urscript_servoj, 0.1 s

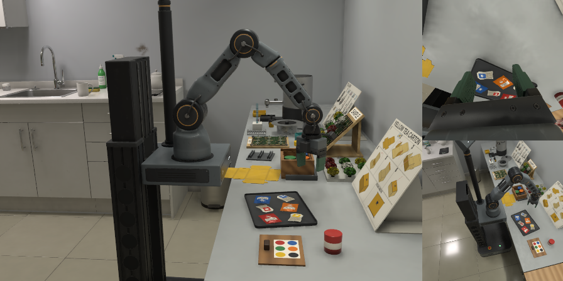R joints -1 33 110 0 37 -50, 492 8 124, 0 0 -100, 77 -63 -1, 71. Torso joints 502. Base. Camera 405 -1564 616, -17 95 -25, 99 16 -3
servoj([-0.0158, 0.5789, 1.9173, 0.0068, 0.6496, -0.8749])
rq_move(61)
set_torso([0.502])
set_base([0.000, 0.000, 0.0000])

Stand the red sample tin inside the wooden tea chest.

servoj([0.1068, 0.5950, 1.8873, -0.0036, 0.6641, -0.9888])
